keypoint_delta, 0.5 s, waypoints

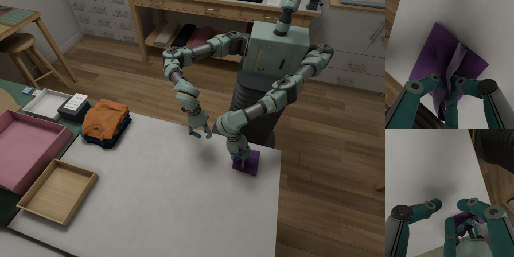R 50 754 516, 30 95 -9, 93 -27 23, 28, tips 0 -23 147, 19 11 147, -19 11 146. L 227 826 439, 38 92 -12, -70 20 -69, 0, tips 0 8 144, 6 -5 143, -7 0 143. Base. Camera 863, 0 81 59, 100 0 0

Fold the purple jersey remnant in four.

R499500500497502499505499501t500500500i500499500m500500500 L502504499472509483512499521t500478484i472518474m529512475 B500500500
